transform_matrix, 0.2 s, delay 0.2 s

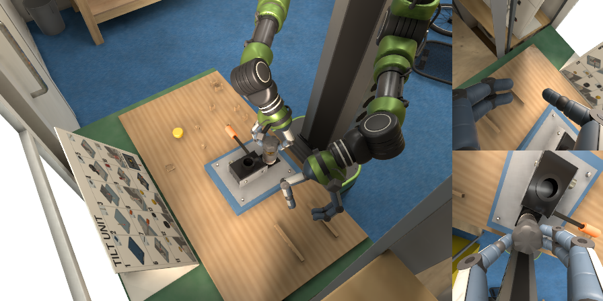R 424 181 129, 0 0 -100, 51 -86 0, 39, tips 0 -30 145, 12 26 146, -12 26 146. L 518 413 203, 60 26 -76, 63 -74 24, 40, tips 0 29 130, 12 -28 130, -12 -28 131. Base. Camera 792 575 886, -27 -49 -83, -85 53 -4
right matrix: 0.861 0.508 0.003 0.424 0.508 -0.861 0.004 0.181 0.004 -0.002 -1.000 0.129; gripper: 0.039; thumb: 0.000 -0.030 0.145; index: 0.012 0.026 0.146; middle: -0.012 0.026 0.146
left matrix: 0.499 0.629 0.597 0.518 0.624 -0.738 0.257 0.413 0.602 0.244 -0.760 0.203; gripper: 0.040; thumb: 0.000 0.029 0.130; index: 0.012 -0.028 0.130; middle: -0.012 -0.028 0.131
base: 0.000 0.000 0.000

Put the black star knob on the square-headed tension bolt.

right matrix: 0.861 0.508 0.003 0.424 0.508 -0.861 0.004 0.180 0.005 -0.002 -1.000 0.122; gripper: 0.024; thumb: 0.000 -0.012 0.140; index: 0.012 0.011 0.141; middle: -0.012 0.010 0.141
left matrix: 0.498 0.629 0.597 0.518 0.624 -0.738 0.257 0.413 0.602 0.244 -0.760 0.203; middle: -0.012 -0.028 0.130
